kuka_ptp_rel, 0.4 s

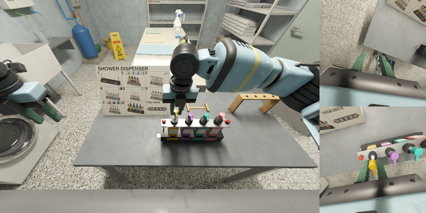R joints 118 24 -86 104 94 -95 80, 457 -66 998, 0 -1 -100, 0 -100 1, 21. L joints 136 76 -94 124 -76 100 -122, 381 358 1054, 1 -1 -100, 15 -99 1, 42. Torso joints 426. Base. Head 0 48. Camera 182 0 1333, 67 0 -74, 0 -100 0

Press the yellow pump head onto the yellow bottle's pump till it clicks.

R: PTP_REL {A1 -1.47, A2 0.07, A3 -0.82, A4 0.30, A5 -1.64, A6 1.06, A7 0.08}
R: GRIP(0.0)
